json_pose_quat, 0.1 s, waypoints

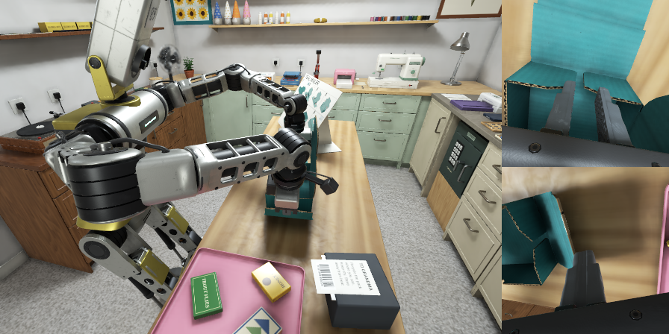R 503 -181 111, 3 31 -95, -9 -94 -31, 0. L 541 141 69, 4 -1 -100, 99 -10 4, 23. Base. Camera 465 -660 514, -9 86 -51, 100 9 -2
{"right": {"position": [0.503, -0.181, 0.111], "rotation": [0.158, -0.986, 0.049, -0.009], "gripper": 0.000}, "left": {"position": [0.541, 0.141, 0.069], "rotation": [0.016, 0.741, 0.671, 0.014], "gripper": 0.023}, "base": [0.000, 0.000, 0.000]}

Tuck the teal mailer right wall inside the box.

{"right": {"position": [0.505, -0.173, 0.080], "rotation": [0.156, -0.986, 0.051, -0.011]}, "left": {"position": [0.541, 0.143, 0.050], "rotation": [0.007, 0.742, 0.671, 0.007], "gripper": 0.026}}
